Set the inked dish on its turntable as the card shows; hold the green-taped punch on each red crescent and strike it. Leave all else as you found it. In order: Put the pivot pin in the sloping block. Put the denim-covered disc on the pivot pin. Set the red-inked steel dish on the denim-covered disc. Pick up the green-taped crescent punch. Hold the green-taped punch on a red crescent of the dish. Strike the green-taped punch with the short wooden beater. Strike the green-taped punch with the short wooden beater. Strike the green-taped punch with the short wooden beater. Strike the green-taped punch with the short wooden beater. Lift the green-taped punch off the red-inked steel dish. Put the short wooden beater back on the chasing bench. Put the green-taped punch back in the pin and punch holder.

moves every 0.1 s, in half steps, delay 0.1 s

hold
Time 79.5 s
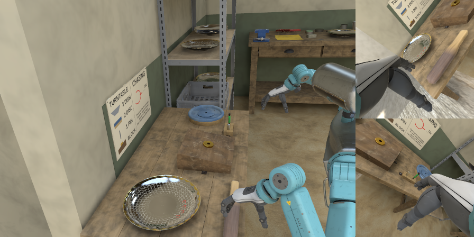C526 R614662587500600500413500549096t515488623i524605624m506606625e700642595 L541667411500600500587500450096t515512623i524395624m506394625e584673358

hold
Li501500500
Li502500500m501500500
Lm502500500
Li502500500
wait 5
Ri501500500
Ri502500500m501500500
Rm502500500
Rm502500500
hold
Ri501500500
hold
hold
R500496500 L500496500
R502484498e500492500 L502484500e502486500
R502468498e498482498 L502470498e504472498
R502456498502500502500e498470496 L504458498500500502500e508456495
R502450500e494468498 L502450498e507446490
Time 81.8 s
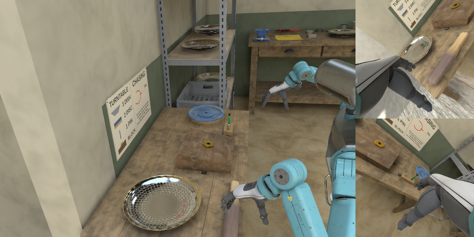C526 R615657587499600500413499549096t515488623i524605624m506606625e699641595 L541662411499600500587500450096t515512623i524395624m506394625e584670358

R500444500e488470497 L500444500e503438490
R500446500e488468497 L500446500e503442492
R500452498e494464496 L500450500e507444492
R500454500e496462494 L500452500e507446492
R500454500e498462494 L500456500e509448493
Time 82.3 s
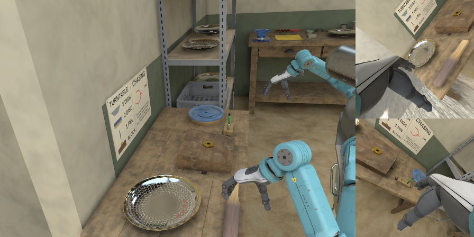C526 R615643587499600501413499549096t515488623i524605624m506606625e697632594 L541648411499600500587501450096t515512623i524395624m506394625e585654355

R500456500e498460494 L500456500e509448493
R500456500e498462494 L498456500e509448493
R498456502e498460494 L498456500e506448494
R498458502e498460494 L498458502e506450494
R498462500e498460494 L500460502e506452494
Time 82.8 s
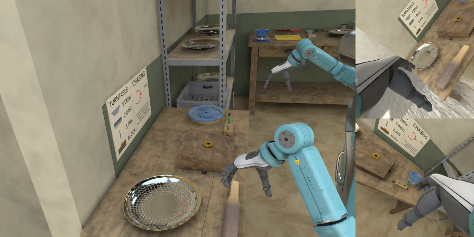C526 R614631587499600501413499549096t515488623i524605624m506606625e697621592 L541636411499600500587501450096t515512623i524395624m506394625e587640354

R498468500e502462494 L498466502e508458497
R498480500498500498500e504468494 L498478500e510470499
L498492500500500498500
R498500502
hold
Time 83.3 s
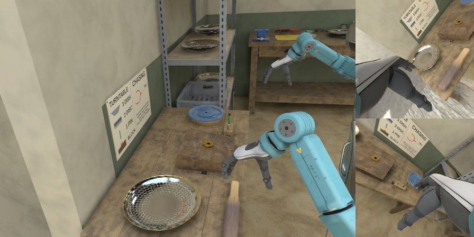C526 R614626587500600500413501549096t515488623i524605624m506606625e697613591 L541631411500600499587500450096t515512623i524395624m506394625e589630353

L500498500
hold
hold
R498500500498500502500
R496500496494502504500
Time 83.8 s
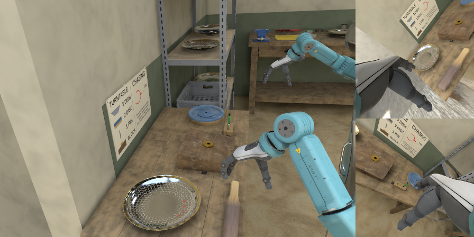C526 R614626587500600500413500549096t515488623i524605624m506606625e697613591 L540631411500600500587500450096t515512623i524395624m506394625e589630353

R491502491486506505500
R483506487477510506500
R477508484467512510500
R473506480459516511500
R467504478451522513500e494508500
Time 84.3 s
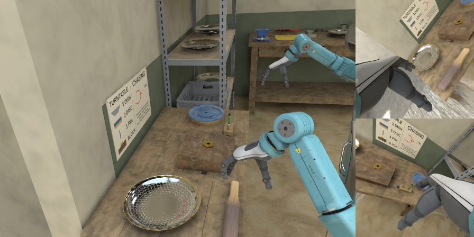C526 R610627584493598480417506555096t515488623i524605624m506606625e696615591 L540631411500600500587500450096t515512623i524395624m506394625e589630353

R462502475443526512500e494508500
R458496477435530513500
R455492479425534513500
R451484485415540510500e490520497
R448478492407544508500e488518497
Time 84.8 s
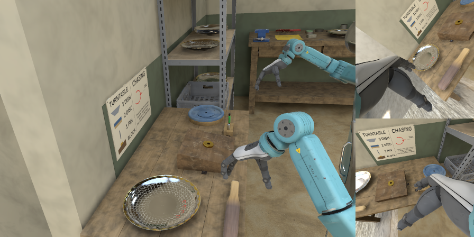C526 R598625576472569433432534564096t515488623i524605624m506606625e693619590 L541631411500600500587500450096t515512623i524395624m506394625e589630353

R445474506399548505500e490522495
R446472522392552502500e490526493
R447472542384554498500e491532491
R449476565374554495500e489532491
R452484585366554495500e491532491
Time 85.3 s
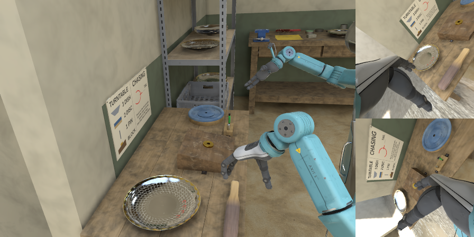C526 R582615581435491425455585529096t515488623i524605624m506606625e690625589 L541631411500600500587500450096t515512623i524395624m506394625e589630353

R455490603358556496500e491532489
R454492607355554504500e485532489
R452484589373546515500e479524490
R448476550406538521500e474514494
R447468516434532521500e470504496 L500500500
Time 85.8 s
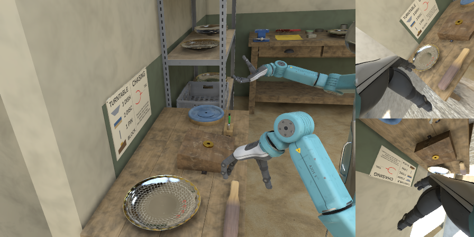C526 R569609609420441509446565446096t515488623i524605624m506606625e686633586 L541631411500600500587500450096t515512623i524395624m506394625e589630353

R448472496451530517500e470500498
R453484491455530511500e468496498
R459504489454530505500
R467522488452530497500
R472540492449530490500e468492498
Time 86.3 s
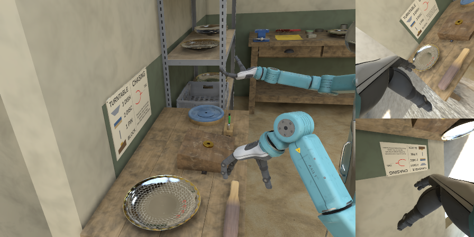C526 R557606610435449556425531442096t515488623i524605624m506606625e678633585 L541630411500600500587500450096t515512623i524395624m506394625e589630353

R477552506439532488500
R484562527422536491500
R493570546404542499500e451498489
R500574552389548510500e447496486
R505576544387552516500e447496482
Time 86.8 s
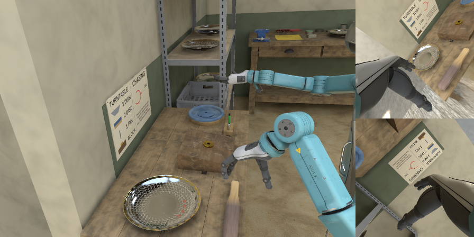C526 R554624617459507591409499459096t515488623i524605624m506606625e667632583 L541631411500600500587500450096t515512623i524395624m506394625e589630353

R506574526392552518500e449498480
R505570508401552517500e453498481
R507564492411550516500e457496481
R506558478419546512500e461496481
R504550470427544509500e465496480
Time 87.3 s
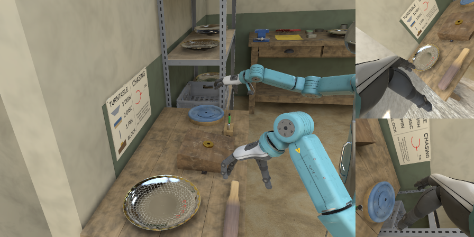C526 R556646620490579561406472520096t515488623i524605624m506606625e655632578 L540630411500600500587500450096t515512623i524395624m506394625e589630353

R502546466435540505500e469496482
R503536464446536504500e475496486
R502528466454530503500e479496488
R502522470462526501500e483496489
R502518474470520500500
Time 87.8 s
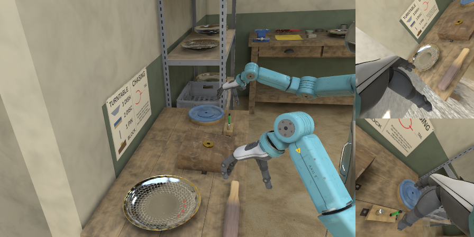C526 R558657609498599514421490560096t515488623i524605624m506606625e647631574 L541631411500600500587500450096t515512623i524395624m506394625e589630353

R501514480480514499500
R501508488488508499500
R500502494494504500500
hold
hold
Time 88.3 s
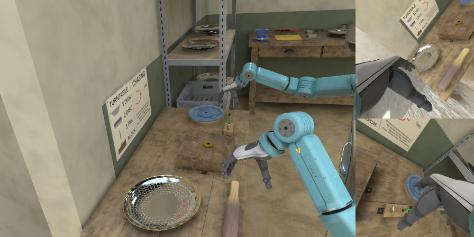C526 R558659604500600500427500568096t515488623i524605624m506606625e645630572 L541631411500600500587500450096t515512623i524395624m506394625e589630353

R500504500i500498501 Li500502501
R500520500t500505501i500491501m500494500 Lt500495501i500509501m500506500
R500540500t500511501i500486501m500488500 Lt500489501i500514501m500512500
R500554500t500511501i500488500m500488500 Lt500489501i500512500m500512500
R500556500t500513500i500490500m500488500 Lt500487500i500510499m500512500
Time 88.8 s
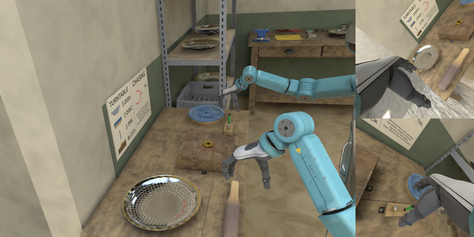C526 R558665604500600500427500568085t515496624i524594626m506598625e645632572 L541631411500600500587500450085t515504624i524406626m506402625e589630353

R500556500t500512500i500489500m500488500 Lt500488500i500511500m500512500
R498554500t500512500i500489500m500488500 Lt500488500i500512500m500512500
R498552500t500512500i500489500m500488500 Lt500488500i500511500m500512500
R500544500t500511500i500488500m500488500 Lt500490500i500505500m500506500
R500526500t500510500i500495500m500489500 Lt500497500i500503500m500505500
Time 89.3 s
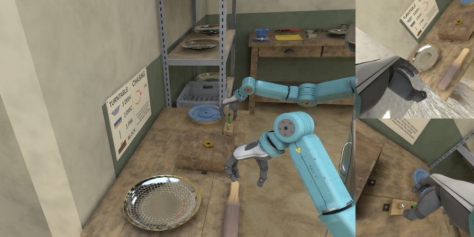C526 R558679604500600500427500568051t515513624i524578626m506580625e646638569 L541631411500600500587500450050t515487624i524423625m506420625e589630353

R500508502t500508500i500495500m500495500 Lt500497500m501504500
Rt500503500i500497500m500496500 Lt500499500i500502500m500502500
Rt500503500 Lt500491499i499506499m500505499
R500502500t500504499i500497499m500496499 Lt500499500i500501500m500501500
R500518500t500501500i500499500m500499500 Li500499500
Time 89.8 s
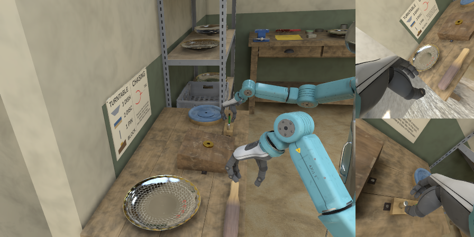C526 R558681605500600500427500568033t515522624i524570626m506571625e646639569 L541630411500600500587500450038t515480624i523427625m506426625e589630353

R500536500i500501500 Lt500503500
R500544500t500499500i500501500 Lt500501500m500499500
R500538500
R500522500
R500508500
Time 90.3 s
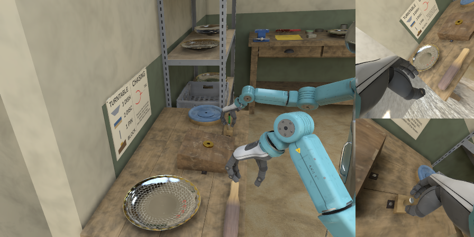C526 R558690605500600500427500568032t515523624i524570625m506570625e646641567 L541631411500600500587500450042t515482624i524425625m506425625e589630353

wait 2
Rt500502500i500498500m500497500
Rt500504500i500496500m500495500
Rt500504500i500496500m500495500
Rt500504500i500496500m500495500
Rt500503500i500496500m500495500
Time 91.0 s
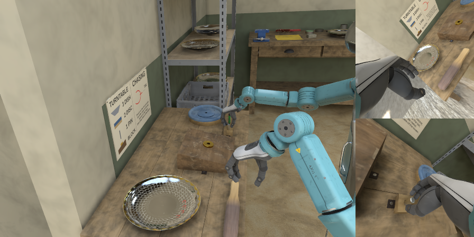C526 R558690605500600500427500568025t515526624i524567625m506566625e646641567 L541631411500600500587500450042t515482624i524425625m506425625e589630353

Rt500503500i500496500m500495500
Rt500503500i500496500m500495500
Rt500504500i500496500m500495500
Ri500495500m500495500
Rt500504500i500495500m500495500
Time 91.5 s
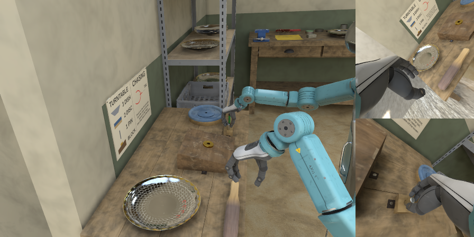C526 R558690605500600500427500568014t516530624i524561625m506558626e646641567 L541631411500600500587500450042t515482624i524425625m506425625e589630353

Rt499499500i500495500
Rt499500500i500498500m500499499
Rt500505498i499499499m500498498
Rt501511497i499498499m500496498
Rt502514496i499496498m500495497
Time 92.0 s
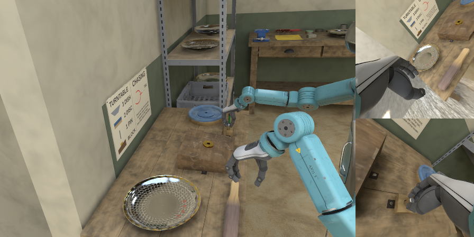C526 R558690605500600500427500568010t515531624i524557625m506555625e646641567 L541631411500600500587500450042t515482624i524425625m506425625e589630353

Rt501512497i499495498
Ri499494498m500494497
Rt501510497
hold
R500496500
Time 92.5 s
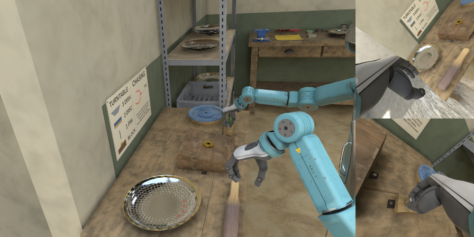C526 R558690605500600500427500568008t516533624i524557625m507555625e646641567 L541631411500600500587500450042t515482624i524425625m506425625e589630353

R500482500
R500464500
R500450500
R500438500e501476516
R500420500e499468520
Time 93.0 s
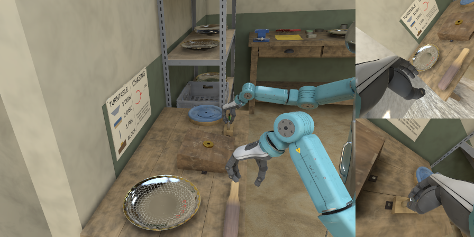C526 R558684605500600500427500568008t516533624i524557625m507555625e646640568 L541630411500600500587500450042t515482624i524425625m506425625e589630353

R498408494500498500500
R486414469500492502500
R472432446502484504500
R459462423504478504500
R454486411504474506500
